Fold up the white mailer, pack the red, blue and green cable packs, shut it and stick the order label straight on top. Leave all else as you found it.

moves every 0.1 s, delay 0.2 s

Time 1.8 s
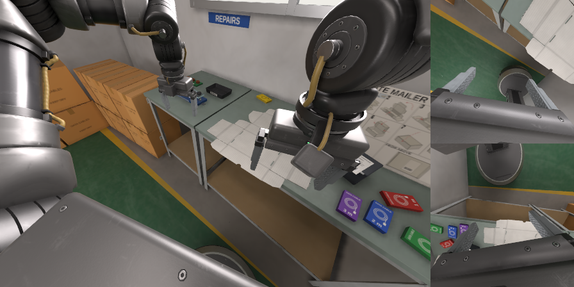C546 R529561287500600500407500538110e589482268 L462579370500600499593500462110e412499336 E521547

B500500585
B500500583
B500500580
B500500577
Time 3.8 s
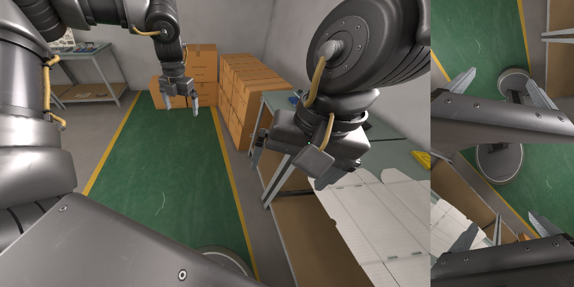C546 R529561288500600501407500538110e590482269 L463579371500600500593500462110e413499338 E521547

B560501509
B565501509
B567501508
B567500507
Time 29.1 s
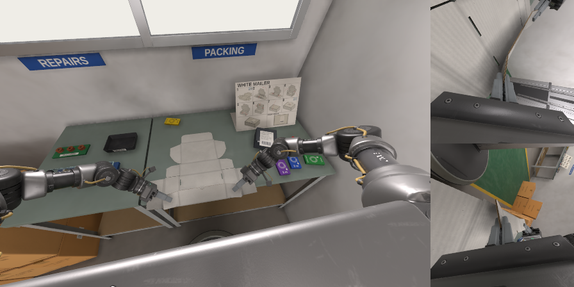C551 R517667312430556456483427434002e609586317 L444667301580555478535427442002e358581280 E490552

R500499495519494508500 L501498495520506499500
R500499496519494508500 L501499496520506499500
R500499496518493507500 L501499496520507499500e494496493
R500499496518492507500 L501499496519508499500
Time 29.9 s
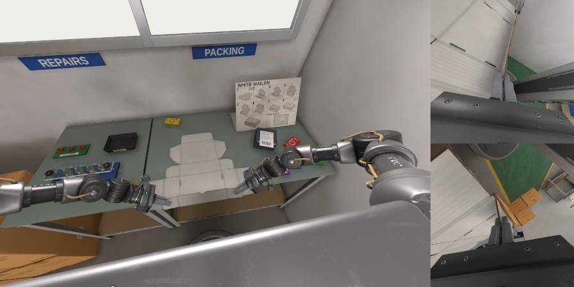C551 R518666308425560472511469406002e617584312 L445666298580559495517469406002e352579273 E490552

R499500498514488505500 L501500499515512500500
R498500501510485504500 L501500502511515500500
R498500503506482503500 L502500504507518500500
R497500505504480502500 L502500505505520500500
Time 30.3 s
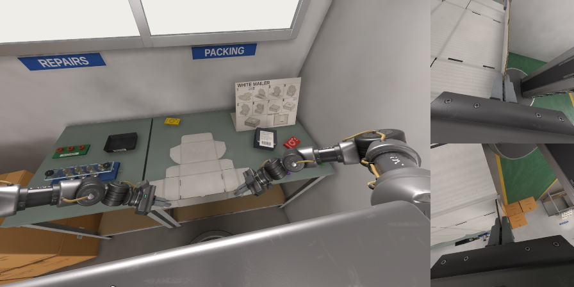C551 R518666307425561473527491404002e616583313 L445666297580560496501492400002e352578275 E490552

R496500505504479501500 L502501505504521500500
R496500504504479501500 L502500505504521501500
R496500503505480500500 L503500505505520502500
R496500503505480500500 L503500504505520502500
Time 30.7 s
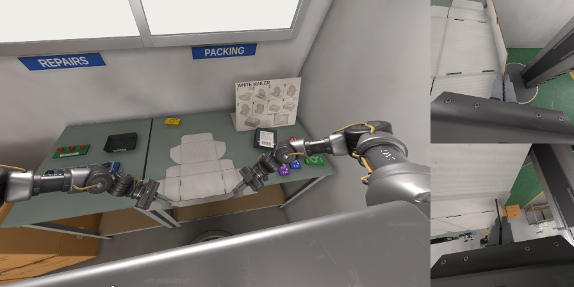C551 R517666309434561457554499416002e607580321 L445666298577560478473499404002e359575285 E490552

R495500503504480500500 L504500504504520502500e524493527
R495500502504480499500e463487522 L504500504504520503500
R495500502505480499500 L504499505505520503500
R495499502505481499500 L504499504505519503500e528493525
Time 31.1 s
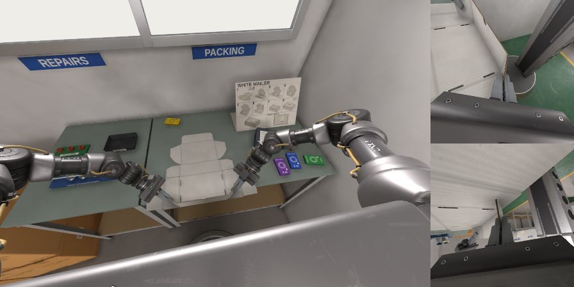C551 R515665310448564444576504435002e593576331 L446665300567563461447504416002e369572297 E490552

R495499501505481498500 L505499503504519503500e529494522
R494499501505480498500 L505499503504520504500e532492522
R494499501505480498500 L505499503504520504500e532492520
R494499500505481498500 L505499502505519504500e531493519
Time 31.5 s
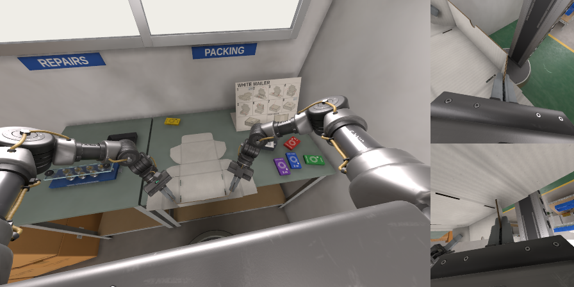C551 R513665311466569436591506459002e578570337 L448665301551568448425507434002e382569307 E490552

R494499500505481497500 L506499501505519504500e533494519
R494499499505481497500e460493504 L506499501504519505500e534495516
R494500498505480497500e460496501 L506499501504520505500e535496515
R494500498505481497500 L506499501504519505500
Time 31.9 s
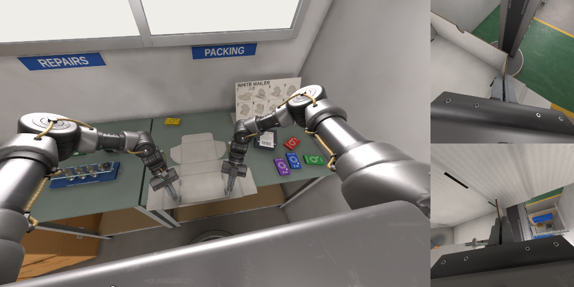C551 R511664311487574434599505486002e561566341 L450664302532574440409506459002e396566314 E490552

R495499497505481496500e460495498 L506499500504519506500e537493512
R495499497505481496500e461498496 L506499499504519506500e536496509
R495500497505483496500e466498495 L505500499504517505500e531498506
R499501498502496499500 L501500499502504501500
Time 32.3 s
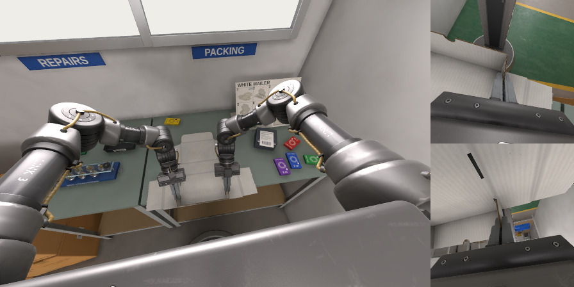C551 R509664310509579439599500514002e545564340 L453664302509579439401500486002e411564318 E490552

R503501501498510502500 L497500500500490497500
R506501502495518504500 L494501500498482495500
R506502502495519504500 L494501501498481495500
R506501501496519504500 L494501500498481495500
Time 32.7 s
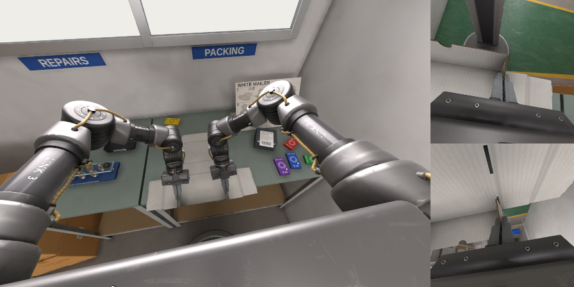C551 R508664310509580441599500515002e549565341 L453664302509579440401500486002e406566317 E490552

R506501501496519504500 L495501499498481495500
R506501500496519504500 L495500499498481496500
R506501500496520503500 L495501499498481496500
R505501500496520503500 L495501499498481496500
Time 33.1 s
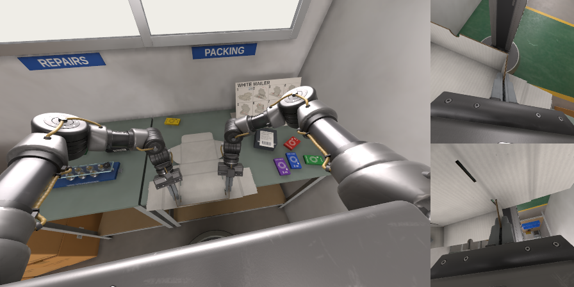C551 R511664311488576437599505488002e567570339 L451664302530576442409506460002e390570310 E490552

R505502499495520503500 L495501498497481496500
R505501499496519503500 L496501497497481496500
R504501499496518503500 L496501498498482497500
R502501499498512502500 L497500498499488498500
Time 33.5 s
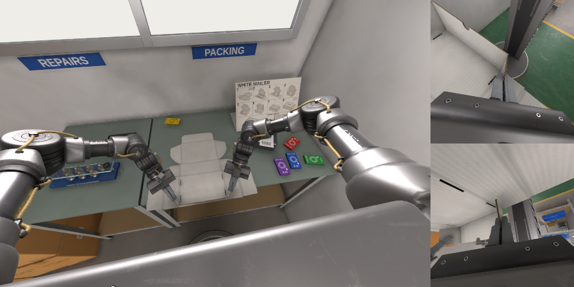C551 R513665310467572439592508461002e584575334 L448665301549571450423509436002e375575300 E490552

hold
hold
hold
hold
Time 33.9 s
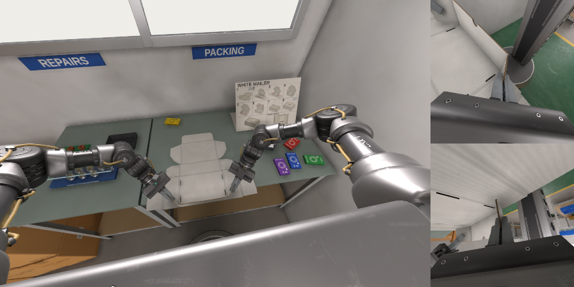C551 R514665310458570442585509449002e590577332 L447665301558569457433509426002e370577296 E490552

R500500500500501500500 L501500500500500500520
hold
hold
hold
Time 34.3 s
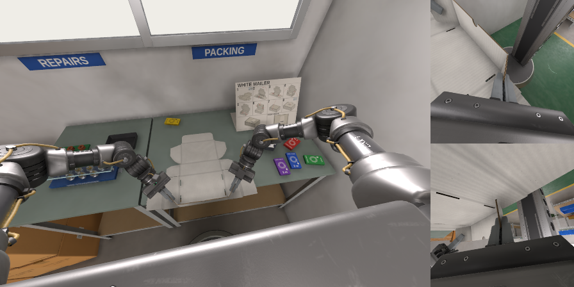C551 R514665310458569442585509448002e591577331 L447665301558569456433509426006e371577296 E490552

hold
hold
L493492505500500500507
L480478514499499501500
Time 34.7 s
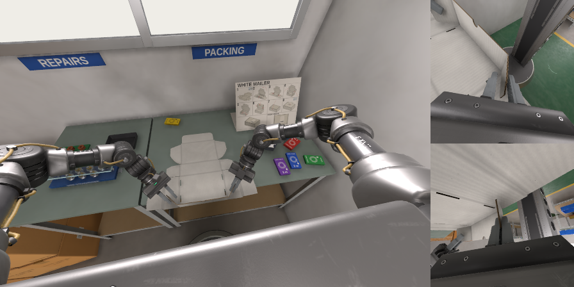C551 R514665310458569442585509448002e591577331 L448665300558569456433509426022e371577296 E490552

L475473520497496502500e491474502
L479481519492491504500
L486491515488488505503
L490496513486486506500
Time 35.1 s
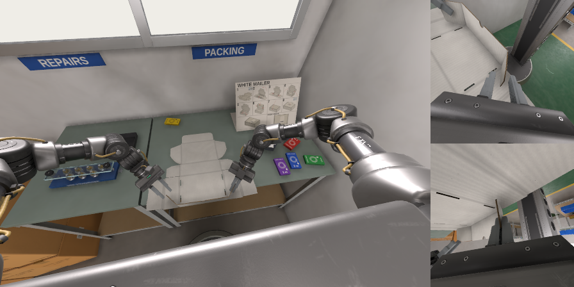C551 R514665310458569442585509448002e591577331 L440656307558569457437504422029e368569296 E490552

L491498512487486506500
L491499512487486506500
L491499512487487505500
L492498512487487506500
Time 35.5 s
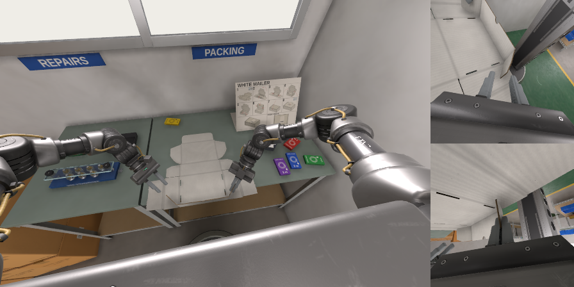C551 R514665310458569442585509448002e591577331 L436655312561566456455483412032e369570297 E490552

L492498512487486506503
L492498512487486506500
L491499511487486506500
L492500512487487506500
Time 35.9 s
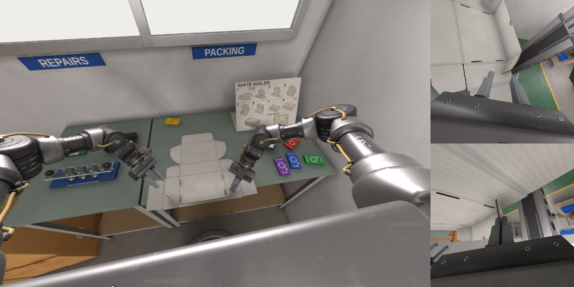C551 R514665310457569442585509448002e590577331 L432654317564563456474464410035e370571298 E490552

L492500511486487505500
L494501512487487505500
L494502511487487506503
L495503511486487506500
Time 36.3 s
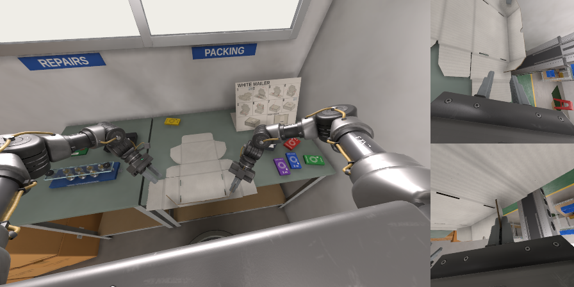C551 R514665310457569442585509448002e591577331 L429654322568560457494446416035e374572300 E490552

L495503510486487506505
L496504510486488506500
R500501500502500500500 L497506510486488506500
R500502498505500501500 L498508510486488505500
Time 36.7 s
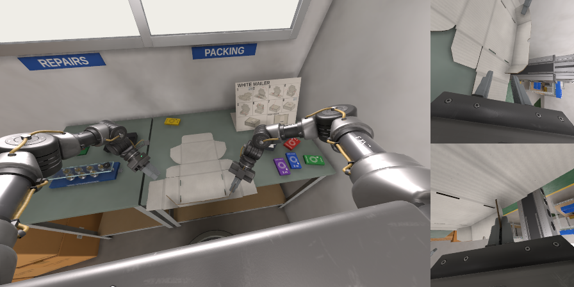C551 R514665310458569442585509448002e591577331 L427656327570558458514431429040e380575304 E490552

R500502497507500501500 L499509509486488505500
R500502497508500501500 L500509510486488505500
R500502497508500501500 L501510510485488506503
R501503497508500501500e508496498 L501511509485488506500
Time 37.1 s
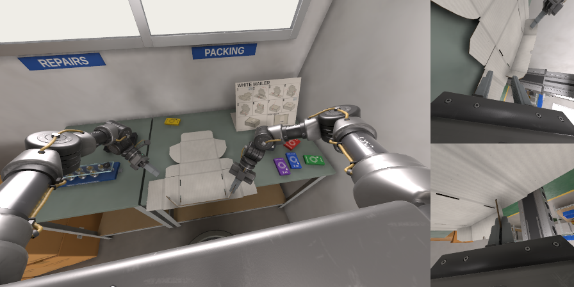C551 R514665309457574448585514449002e593577330 L427659331573555459531420448040e390579308 E490552

R501503497508500501500 L501512509485488505504
R501502497508500501500 L501513509485488505500
R500502498507500501500 L501513509485488505500e515518497
R500501499 L502513508485488505500e508516495
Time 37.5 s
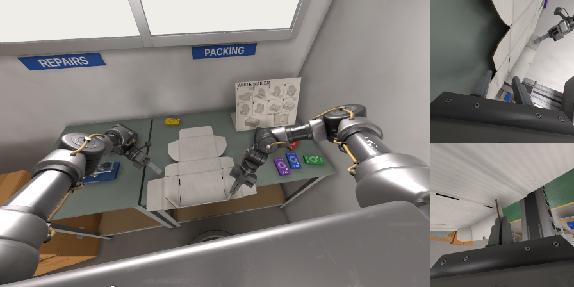C551 R514666308455578457585521451002e596576329 L427663335575552460544415472044e400585309 E490552

L509510510488490504500e506511497
L523505514e514507501
L531501516
L528500513
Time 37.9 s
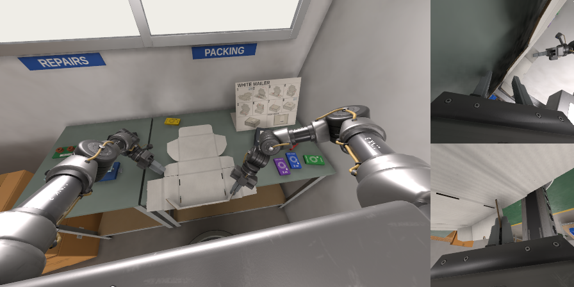C551 R515666308455580459585523452002e598576329 L432667339578550461551414492044e405590308 E490552

L518498508500500500480
L508494505e499492504
L501490503500499500463e493488504
L499489502e493488504
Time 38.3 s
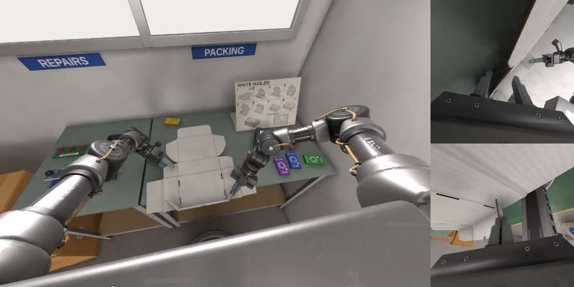C551 R514666308455579459585523452002e597576329 L440666342577550461551414492044e409590309 E490552

L500492501500500500500e496492503
hold
L501499500
hold
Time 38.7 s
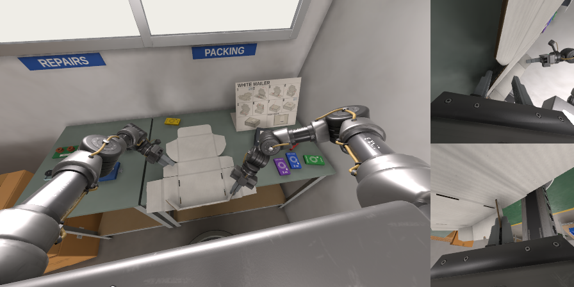C551 R514666308455580459585523452002e597576329 L440663343577550461551415492029e408587311 E490552

L500500500500500500485
L499500500
hold
hold
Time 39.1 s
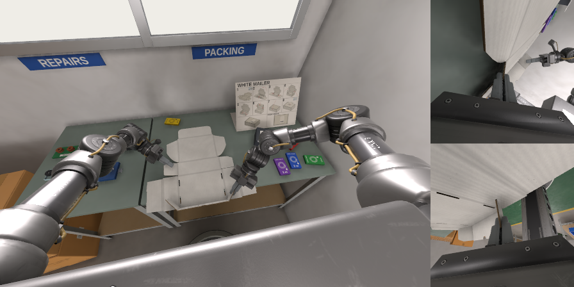C551 R514666308455579459585523452002e597576329 L440663343578550461551414492002e408587311 E490552

hold
hold
R500501500500500500520
hold
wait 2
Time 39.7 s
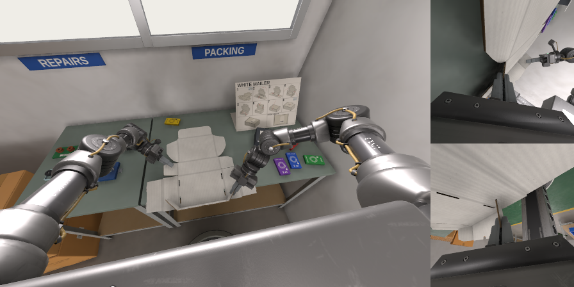C551 R514666308455579459584523452016e597576329 L440663343578550461551414492002e408587311 E490552

hold
hold
R506490505500500500507
R516474515
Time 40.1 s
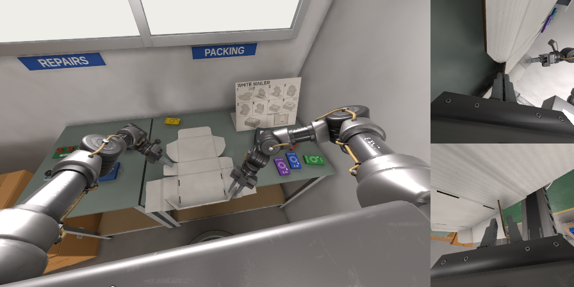C551 R514666308455579459585523452022e597576329 L440663343577550461551414492002e408587311 E490552

R520468523496504499503
R517478526491509498500
R512490526487513497500 L500503500504500500500
R510495525485514496500 L499507500509501499500
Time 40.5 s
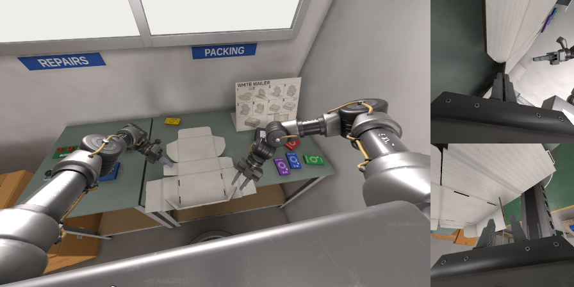C551 R521656316453578458582520446032e603568328 L440663343577550461551415492002e407587311 E490552

R509497524485514496503 L498510499513501498500
R508497524486514497500 L498511498515501498500
R508498524486514497500 L498508497517502497500
R508498523486514497500 L499503497518503496500
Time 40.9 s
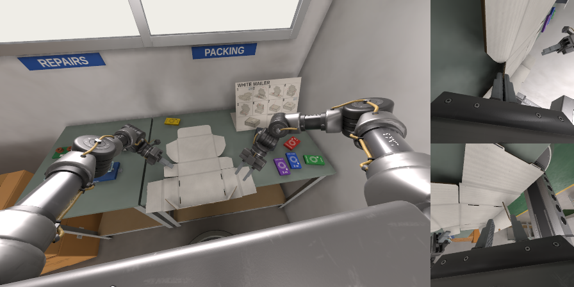C551 R525655326448570452570503428035e604569327 L439666342579553468548415479002e402587309 E490552

R507499524486514497503 L499500497519504496500
R505499524486514497500 L499498498519504496500
R501500524486514497500 L498498498519504496500
R499502522485514496500 L498498498519505496500
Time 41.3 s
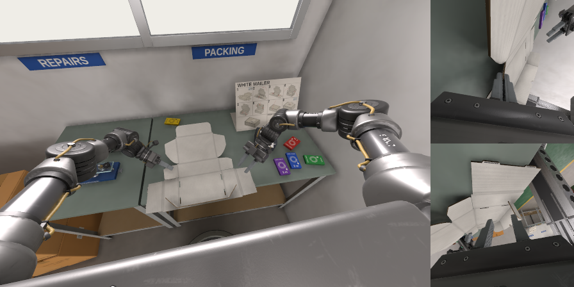C551 R528654336440563450554485417038e601571328 L439667341581554477541420457002e389587304 E490552

R497504522486514496504 L499499497518505497500
R494505523486514497500 L499498497518506497500
R491506523486514497500 L500499497518506497500
R489508522486514497500 L500500497518507497500
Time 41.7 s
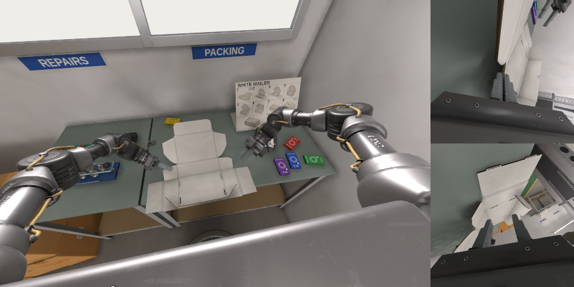C551 R527655345433555450536465413042e594575330 L439665340583553484533431436002e379588297 E490552

R488508522486514497503 L500500498515506498500
R489509521486514497500
R491506517489511497500
R495504509
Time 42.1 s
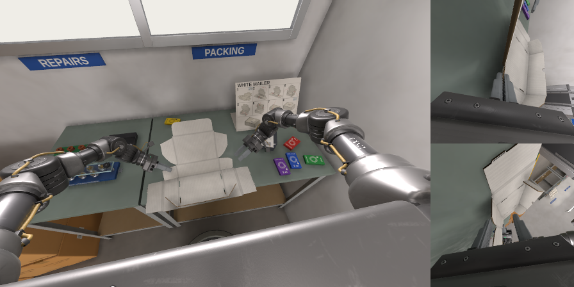C551 R523658354426548454517447417045e583581333 L439664339584552487524442422002e375588294 E490552

R499501503
hold
hold
R483508494499499500493
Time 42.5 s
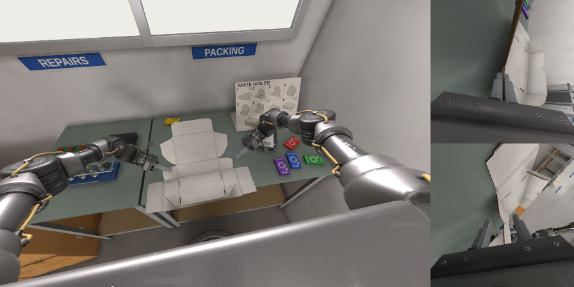C551 R522659356424547455513443419045e579583333 L439664339584552487524442422002e375588294 E490552

R468516488499498500489
R465518485499498500500
R477513489
R488507493
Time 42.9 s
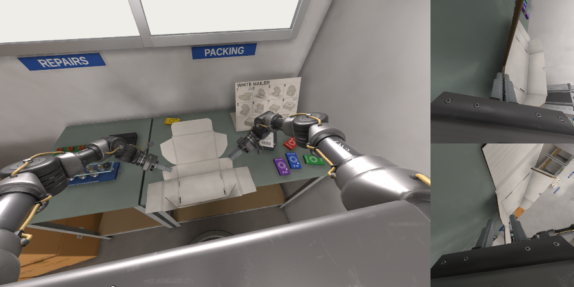C551 R512664353425546453514442420034e574587332 L439664338584552487524442422002e375588294 E490552

R497503497500500500500
hold
R500500501500500500466
hold
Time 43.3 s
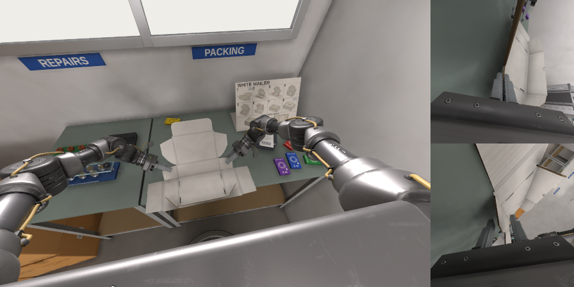C551 R509666351425546453514442420034e572589332 L439664339584552487524442422002e374588294 E490552

hold
hold
hold
hold
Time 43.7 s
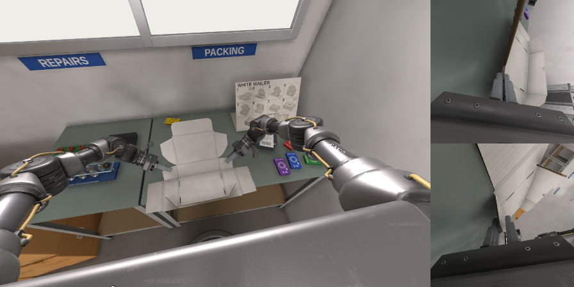C551 R509666351425546453514442420003e572589332 L439664339584552487524442422002e375588294 E490552

R500500500 L500503500501499501500
hold
hold
R500500496506503500500 L500500498506502501500
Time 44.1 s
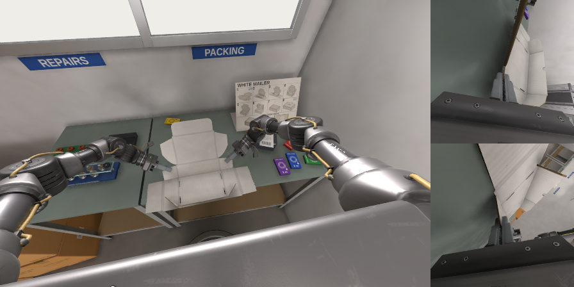C551 R509666351425546453514441420002e572589332 L439664338584553488524443422002e374588293 E490552

R501497493513505499500 L501498496512504500500
R503496492519504501500 L502497494517504501500
R504496492520502504500e550503479 L503497493520503502500
R503497493520500505500e540501481 L502497493520503503500
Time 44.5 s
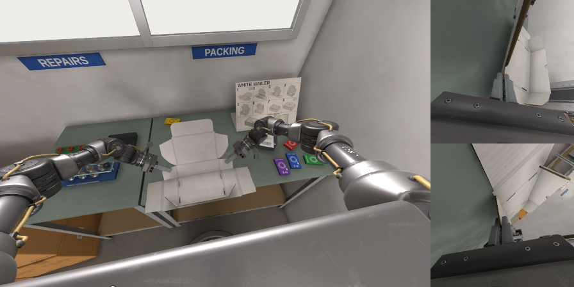C551 R509665349424553463510454412002e588591326 L439663337583555491521454414002e370588290 E490552

R502497493520500505500 L502498493520503503500
R502498492520500505500 L502498493520502503500
R503499491520499505500 L502499492520502503500
R503499491520499505500 L502499492520503502500
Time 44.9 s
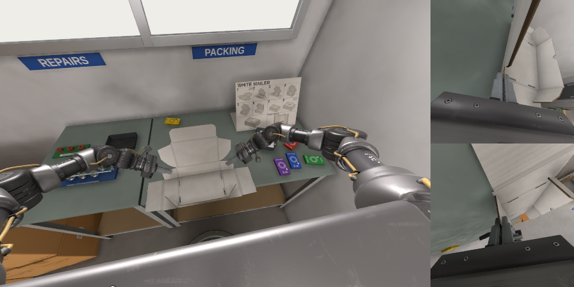C551 R511664346421558479512481403002e602591319 L440662335581559505519481404002e361588280 E490552

R502500492520499505500 L502500492520503502500
R502500492520498505500 L502501492520503502500
R502501492520497505500 L502501492520504503500
R502501492519496504500 L501502493519506503500
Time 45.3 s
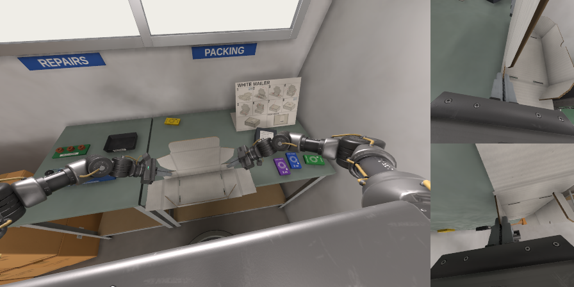C551 R511663342419558494515509402002e611592312 L441662332579559518515510402002e356589272 E490552

R501501493519494503500 L501502493519507504500
R501502494518493502500 L501502494518507504500
R501502494519492502500 L501503494518507505500
R501502494519492501500 L501503494518508506500
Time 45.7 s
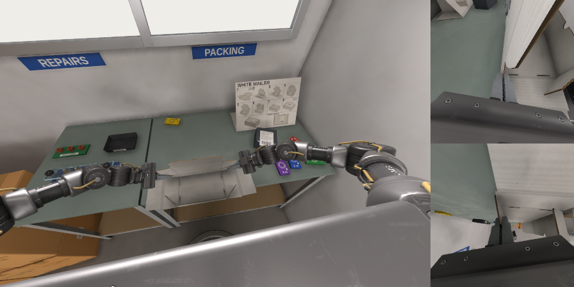C551 R512664340418556504521536409002e615594307 L441663329577558527506536407002e353590267 E490552

R501502494519492500500 L501503493518508506500
R501502494518492499500 L501504494517507507500
R501503494519492499500e504499497 L501504493518507507500
R500503495519493499500e503500497 L501504494517507508500
